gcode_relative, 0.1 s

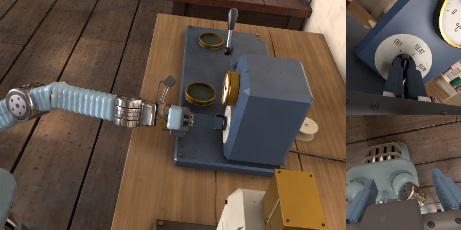R 321 -202 892, 0 0 -100, 0 -100 0, 94. L 836 105 950, 100 0 0, 0 -80 60, 10. Camera 712 -553 1575, 1 73 -68, 99 7 10

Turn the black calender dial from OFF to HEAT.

T2 G91 G1 X0.0 Y0.0 Z0.0 A7.5 B0.2 C0.0 S0.3
